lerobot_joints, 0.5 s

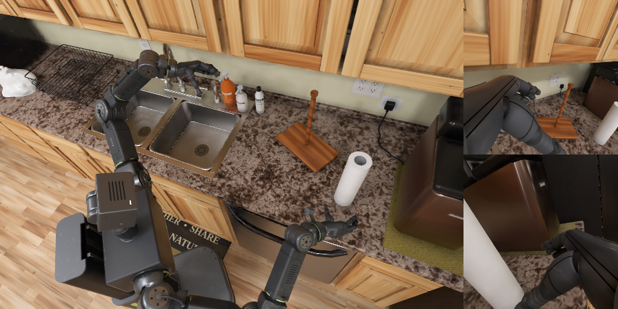R joints 61 31 -44 89 -160 61 -71, 723 -155 131, 64 59 -49, 70 -71 4, 81, tips 13 -10 103, 18 89 104, 3 90 105, -11 90 102, -24 88 86. L joints 10 115 34 96 117 -61 69, 454 336 448, 45 -66 -60, -86 -50 -9, 81, tips 13 10 103, 18 -89 104, 3 -89 105, -11 -90 102, -24 -88 86. Torso joints 656. Camera 356 -423 1076, 9 57 -82, 93 -34 -13
{"right_j1.pos": 60.8, "right_j2.pos": 31.0, "right_j3.pos": -44.1, "right_j4.pos": 89.2, "right_j5.pos": -159.8, "right_j6.pos": 60.7, "right_j7.pos": -71.3, "right_grip.pos": 100, "right_thumb_x.pos": 12.5, "right_thumb_y.pos": -10.4, "right_thumb_z.pos": 103.3, "right_index_x.pos": 17.7, "right_index_y.pos": 89.0, "right_index_z.pos": 104.3, "right_middle_x.pos": 3.3, "right_middle_y.pos": 89.7, "right_middle_z.pos": 105.3, "right_ring_x.pos": -10.5, "right_ring_y.pos": 90.0, "right_ring_z.pos": 102.2, "right_little_x.pos": -23.6, "right_little_y.pos": 87.9, "right_little_z.pos": 85.7, "left_j1.pos": 9.6, "left_j2.pos": 115.5, "left_j3.pos": 33.6, "left_j4.pos": 95.5, "left_j5.pos": 117.4, "left_j6.pos": -61.5, "left_j7.pos": 69.4, "left_grip.pos": 100, "left_thumb_x.pos": 12.6, "left_thumb_y.pos": 10.3, "left_thumb_z.pos": 103.3, "left_index_x.pos": 17.8, "left_index_y.pos": -89.0, "left_index_z.pos": 104.3, "left_middle_x.pos": 3.3, "left_middle_y.pos": -89.5, "left_middle_z.pos": 105.3, "left_ring_x.pos": -10.6, "left_ring_y.pos": -90.1, "left_ring_z.pos": 102.1, "left_little_x.pos": -23.7, "left_little_y.pos": -87.9, "left_little_z.pos": 85.8, "t1.pos": 655.9}

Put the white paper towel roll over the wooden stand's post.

{"right_j1.pos": 66.4, "right_j2.pos": 23.3, "right_j3.pos": -50.7, "right_j4.pos": 74.6, "right_j5.pos": -163.8, "right_j6.pos": 54.4, "right_j7.pos": -67.6, "right_grip.pos": 100, "right_thumb_x.pos": 12.5, "right_thumb_y.pos": -10.3, "right_thumb_z.pos": 103.3, "right_index_x.pos": 17.8, "right_index_y.pos": 89.0, "right_index_z.pos": 104.3, "right_middle_x.pos": 3.3, "right_middle_y.pos": 89.6, "right_middle_z.pos": 105.3, "right_ring_x.pos": -10.6, "right_ring_y.pos": 89.9, "right_ring_z.pos": 102.2, "right_little_x.pos": -23.6, "right_little_y.pos": 87.9, "right_little_z.pos": 85.8, "left_j1.pos": 9.6, "left_j2.pos": 115.5, "left_j3.pos": 33.7, "left_j4.pos": 95.4, "left_j5.pos": 117.6, "left_j6.pos": -61.6, "left_j7.pos": 69.3, "left_grip.pos": 100, "left_thumb_x.pos": 12.6, "left_thumb_y.pos": 10.3, "left_thumb_z.pos": 103.3, "left_index_x.pos": 17.8, "left_index_y.pos": -89.0, "left_index_z.pos": 104.3, "left_middle_x.pos": 3.3, "left_middle_y.pos": -89.5, "left_middle_z.pos": 105.3, "left_ring_x.pos": -10.6, "left_ring_y.pos": -90.1, "left_ring_z.pos": 102.1, "left_little_x.pos": -23.7, "left_little_y.pos": -87.9, "left_little_z.pos": 85.8, "t1.pos": 655.0}
